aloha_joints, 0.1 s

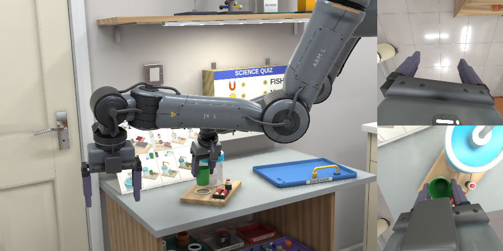R joints 20 -10 -7 55 46 -52 10, 566 -232 99, 29 -29 -91, -69 -73 2, 53. L joints 20 2 20 82 23 -98 86, 527 394 229, 11 -12 -99, -78 -63 -1, 94. Torso joints 644. Base. Camera -10 1195 570, 39 -90 -20, -92 -39 -4
[0.341, 0.026, 0.356, 1.439, 0.407, -1.714, 1.502, 1.00, 0.346, -0.167, -0.131, 0.969, 0.799, -0.913, 0.180, 0.56, 0.644, 0.000, 0.000, 0.000]

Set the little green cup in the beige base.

[0.342, 0.026, 0.357, 1.439, 0.407, -1.715, 1.502, 1.00, 0.357, -0.169, -0.124, 0.942, 0.780, -0.899, 0.193, 0.55, 0.644, 0.000, 0.000, 0.000]
